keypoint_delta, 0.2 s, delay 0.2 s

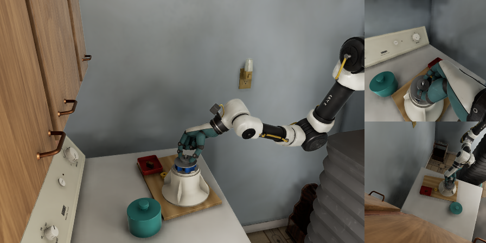R 12 483 798, -38 81 -44, -77 -1 64, 19, tips 16 23 124, 15 70 125, 6 44 65, -10 42 58, -22 41 53. Base. Camera 634, 0 40 91, 100 0 0

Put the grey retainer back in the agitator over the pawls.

R500501500503500497496500503t500497500i500503500m500500500r500500500l500500500 B500500500
